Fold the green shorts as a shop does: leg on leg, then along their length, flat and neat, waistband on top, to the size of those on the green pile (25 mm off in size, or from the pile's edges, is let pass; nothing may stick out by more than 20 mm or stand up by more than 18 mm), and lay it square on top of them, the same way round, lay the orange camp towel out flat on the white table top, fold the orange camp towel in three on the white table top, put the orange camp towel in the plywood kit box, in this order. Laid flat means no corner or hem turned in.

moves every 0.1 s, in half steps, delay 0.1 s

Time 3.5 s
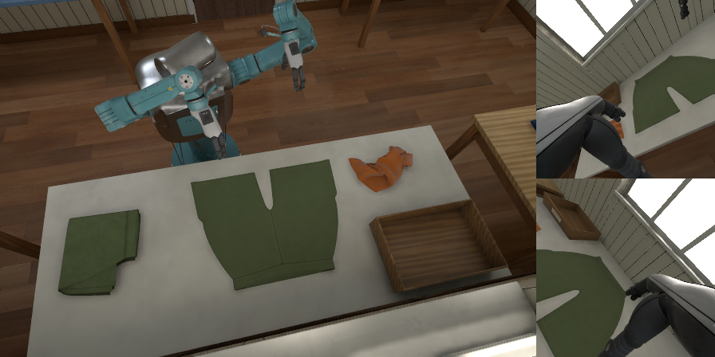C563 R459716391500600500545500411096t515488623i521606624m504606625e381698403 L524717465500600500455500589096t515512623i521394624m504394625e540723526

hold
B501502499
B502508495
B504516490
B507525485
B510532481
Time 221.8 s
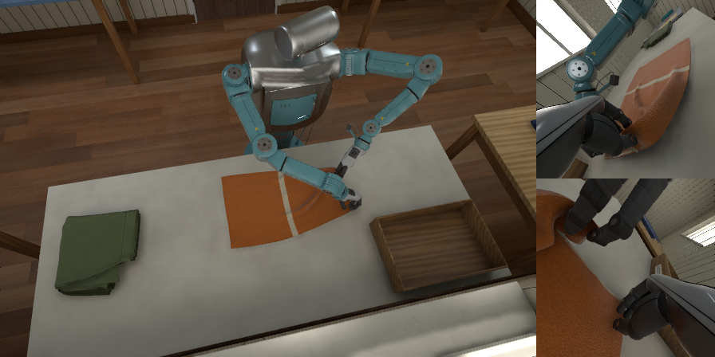C563 R589800367506597476599498516009t515534624i522558626m504559625e500745404 L582788402487597481556523580000t518459624i525443626m503447624e649703464

R509504476490504497500 L504504494504496498500
R511504477490504497500t500501501 L504506494502496498500
R511504475490506495500 L504506496502496498500
R511504475490506495500 L504504496502496498500
R509504474490506495500 L502504494504496498500
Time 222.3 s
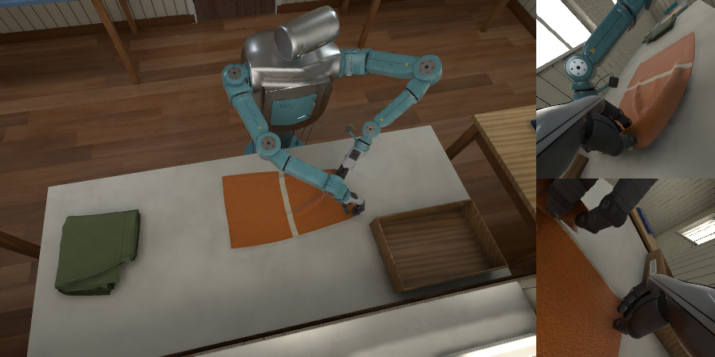C563 R592800361507595469599496512009t515535625i521560625m504559625e504745405 L584789401489598483553520582000t518459624i525443626m503447624e647702462

R509506476490506497500t500499500 L502504494
R509506476490506497500i499501501 L504504496504498498500
R509506478492504498500 L504504496504496498500
R509506480492504498500t500499499 L502504496502496498500
R507506482492504498500 L502504498502498498500
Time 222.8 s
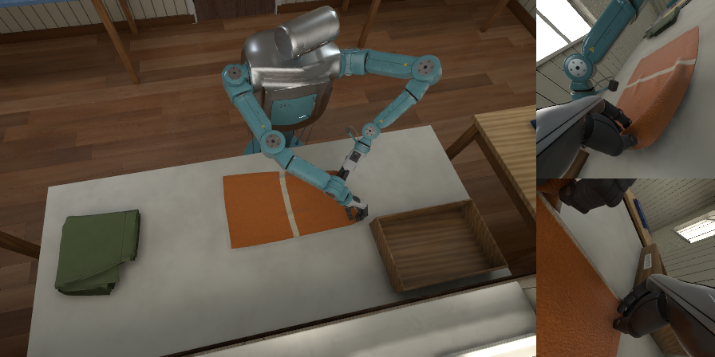C563 R595800355508592461600494508009t515535625i521559625m504559625e508745408 L585790399491599485550517585000t518459624i525443626m503447624e645700460

R505506484494504498500 L502504500502498500500
R503504488
Ri501504501 L500502500
L500500500
hold
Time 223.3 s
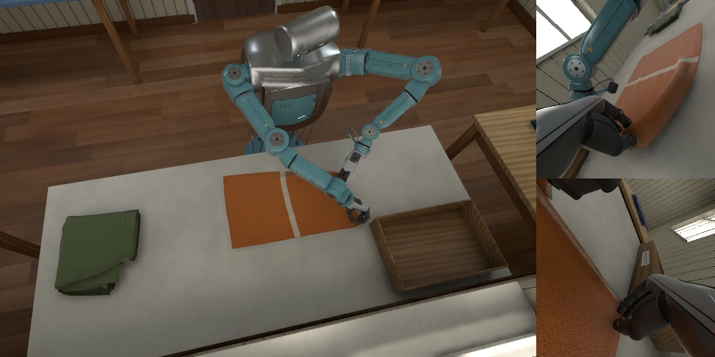C563 R597801353509590458600493506009t515534624i521558625m504559625e511745410 L585791399492599486549516586000t517458624i525443626m503447624e645700459

hold
Ri500504501 L500502500504500498500
L500502498508500494500
Rt499500501i500505501 L500504496514500493500
L500504492517500491500e465472476
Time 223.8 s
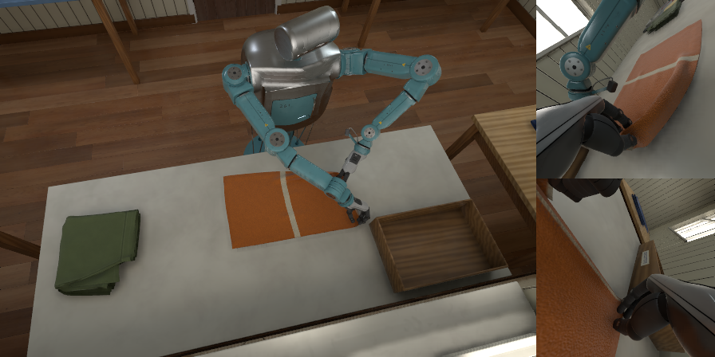C563 R597800352509590458600493506009t515534624i521558625m504559625e511745410 L585791398495599490549512586000t517458624i525443626m503447624e642698458

L501504490517500489500e477490481
L501504490519500491500e493504488
Rt500499500 L500504492519500491500e497514488
L500504492519500491500e501520488
L500506492519500489500e501524486
